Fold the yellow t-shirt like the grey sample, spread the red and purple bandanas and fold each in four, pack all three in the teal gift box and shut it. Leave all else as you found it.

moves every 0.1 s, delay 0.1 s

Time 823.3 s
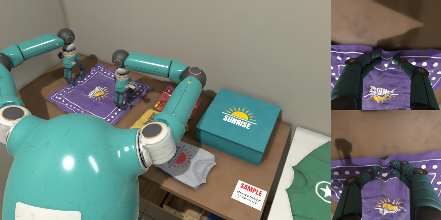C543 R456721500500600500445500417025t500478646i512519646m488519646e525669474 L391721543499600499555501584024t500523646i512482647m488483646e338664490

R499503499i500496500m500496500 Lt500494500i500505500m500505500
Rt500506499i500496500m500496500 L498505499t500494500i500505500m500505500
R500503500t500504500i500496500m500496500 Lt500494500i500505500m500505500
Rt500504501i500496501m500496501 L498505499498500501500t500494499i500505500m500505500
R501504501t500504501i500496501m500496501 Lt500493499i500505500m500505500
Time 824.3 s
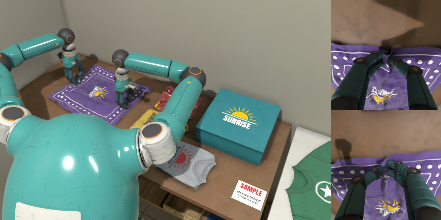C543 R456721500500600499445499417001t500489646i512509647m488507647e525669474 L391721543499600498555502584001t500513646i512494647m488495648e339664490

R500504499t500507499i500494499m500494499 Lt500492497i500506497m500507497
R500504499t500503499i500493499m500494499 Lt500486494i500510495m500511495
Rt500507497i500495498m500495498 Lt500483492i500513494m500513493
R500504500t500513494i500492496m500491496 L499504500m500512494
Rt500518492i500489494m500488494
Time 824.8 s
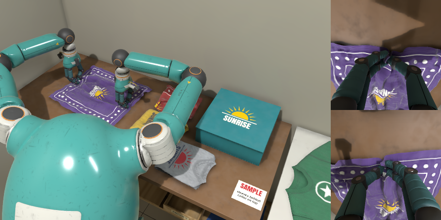C543 R456721500500600500445499417000t500489647i512506648m488505648e525669474 L390721542499600498555502584000t500510646i512497647m488498647e339664490

Rt500518491i500488494m500487493 Li500510495
Rm500487494
Rt500517492
hold
L499504500
R500504499 L499505500
hold
R500504500 L499504500
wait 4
L499505500
hold
hold
L499504500
hold
hold
hold
R500503500
L499505500
R500504500
hold
hold
R501503500500499500500 L499504500501500500500
R501502499 L498503500502500499500
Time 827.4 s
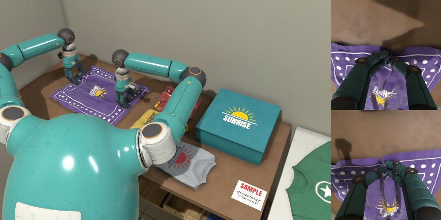C543 R456721500500600499445499417000t500491647i512505647m488505647e525669474 L390721543499600498555502584000t500510646i512498646m488498647e339664490

R501500499 L498501500
R500499500 L499500500
R500497501 L500498500
R500495500 L500496500
R500493500 L500493500
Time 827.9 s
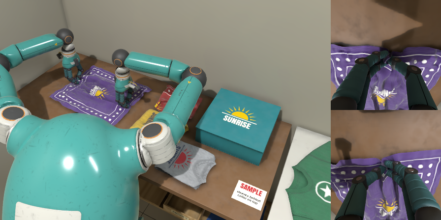C543 R456721500500600499445499416000t500492646i512505647m488504647e525668474 L390721542500600500555500584000t500510646i512498646m488498647e337664489

R501491500 L500491500
R501489500 L500489500
R500488500501499500500 L500488500
R500486500 L501486500501499500500
R501484500501500500500 L500484500
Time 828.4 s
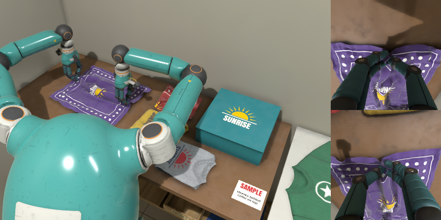C543 R456715500499600500446500416000t500492646i512505647m488504647e525666474 L390715542500600500555500584000t500510646i512498646m488498647e337662489

R502483501501500500500 L500483500
R501482501 L501482500
R501481500501500500500 L501481499500500499500
R501481500 L501480499501500499500
R502481501501499500500e501487497 L500481499
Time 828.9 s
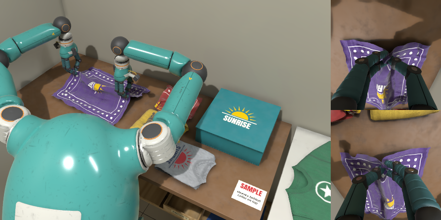C543 R457706500499600502446501416000t500492646i512505647m488504647e525661473 L391706542501600501554499584000t500510646i512498646m488498647e338658489

R502482501502499500500 L501482500501499500500
R501482500 L501482500501499499500
R501484500501499500500 L501484499
R502484501 L501484500501499500500
R502484501501499500500e501487496 L501484500501499500500
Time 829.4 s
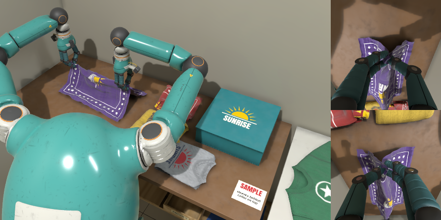C543 R457696500499600504447503415000t500492646i512505647m488504647e525655472 L391696542502600502553497585000t500510646i512498646m488498647e339654488

R503485502e503481493 L501485500
R503485502502500500500e502484494 L501485499501500499500
R502485502502499500500e502491496 L502486499501499499500
R503486502e501493497 L502487500501499499500
R503486502501499501500 L502486501501499499500
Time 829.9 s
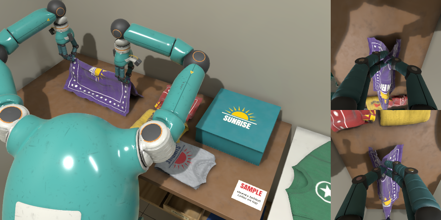C543 R459687501499600507448505414000t500492646i512505647m488504647e526648470 L392687542503600504552495585000t500510646i512498646m488498647e340651488

R503487502502499501500 L502486500501499500500
R504487502502499500500 L502487500501499500500
R504488503502499500500e501489495 L502488500501499499500
R503489503501499500500e501487494 L502489500501499499500
R503489503501499500500e501488494 L502489500501499500500
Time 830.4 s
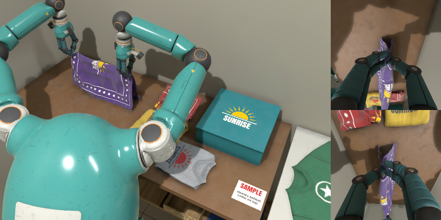C543 R461680503498599510450507414000t500492646i512505647m488504647e527644468 L393680542504600506550493586000t500510646i512498646m488498647e342648488

R504489503501498500500 L502489500501499500500
R504490502502499500500 L502490500501499499500
R503490502502499500500 L502490501501499499500e501491497
R502491502 L501491500501499500500e502489497
R501495502 L501495500
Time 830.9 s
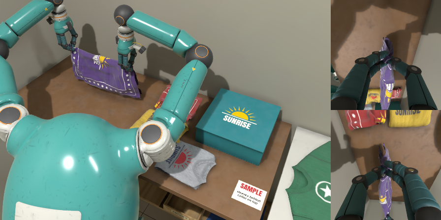C543 R463674504497599512452510413000t500492646i512505647m488504647e527639466 L394674542505600508548491587000t500510646i512498646m488498647e343645488

hold
R500500500
hold
hold
hold
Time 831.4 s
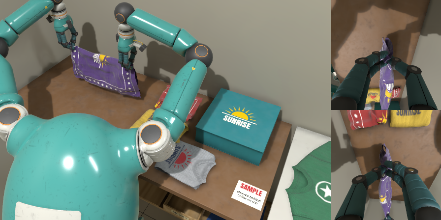C543 R463673504497599513452510413000t500492646i512505647m488504647e527639465 L394673542505600509548490587000t500510646i512498646m488498647e343644487

hold
hold
hold
hold
hold
